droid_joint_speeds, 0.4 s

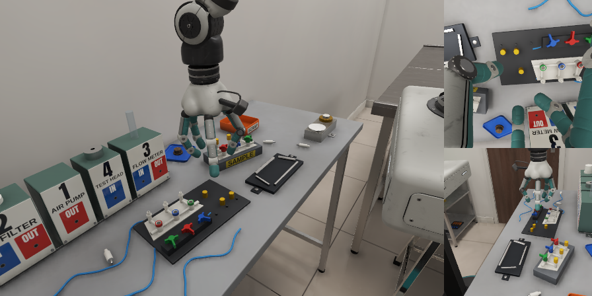R joints -8 22 121 0 38 -10, 497 61 156, -1 -1 -100, 95 31 -1, 55, tips 0 -43 147, 112 -37 129, 18 26 147, -18 26 147, -112 -37 129. Torso joints 776. Camera 191 502 452, 47 -74 -49, -86 -51 -5

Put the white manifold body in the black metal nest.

[-0.34, 0.50, -0.38, -0.02, -0.13, 1.12, 0.80, 0.000, 0.035, 0.001, 0.000, 0.000, 0.000, -0.006, -0.007, 0.001, 0.006, -0.007, 0.001, 0.000, 0.000, 0.000, 0.000]
